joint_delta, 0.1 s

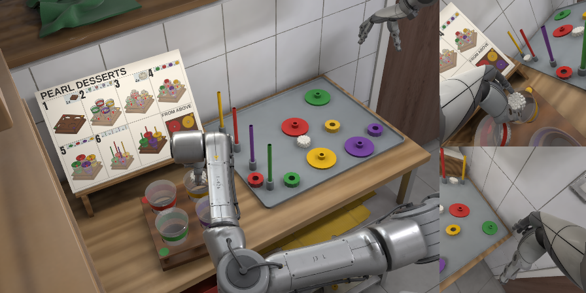R joints 74 68 -41 86 -97 80 -167, 675 -272 246, 0 0 -100, 94 34 0, 104, tips 9 -10 133, 25 112 135, 6 113 135, -11 113 131. L joints 40 85 -25 105 90 -65 5, 631 466 144, 0 0 -100, -91 42 0, 26, tips 14 -21 134, 16 -79 135, 7 -47 74, -11 -44 66. Torso joints 576. Base. Camera -228 864 1112, 64 -36 -68, -55 -83 -8

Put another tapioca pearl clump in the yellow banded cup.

Rm500500500r500500500 L495501500502499504500485t500495499i500504499m500500501r500500500 B500500500
